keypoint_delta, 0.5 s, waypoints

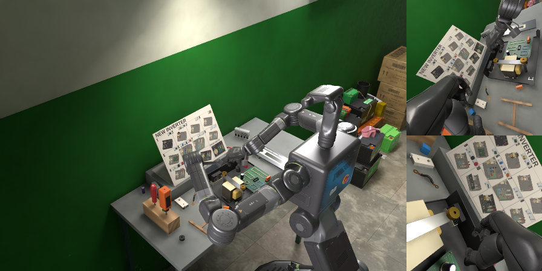R 149 1261 1520, 5 97 23, -92 -5 39, 14, tips 15 27 124, 15 68 125, 6 43 74, -10 40 66, -22 40 59. L -27 1103 1230, 1 100 0, -1 0 -100, 27, tips 16 -18 107, 16 -76 107, 6 -43 74, -10 -40 66, -21 -39 60. Base. Camera 1375, 0 57 82, 100 1 0

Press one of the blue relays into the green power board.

R452488534483505448501508459t500500500i501499500m500500500r500500500l501500501 L500500500500500500500500500i501499500m500500499r500500500l500500500 B500500500
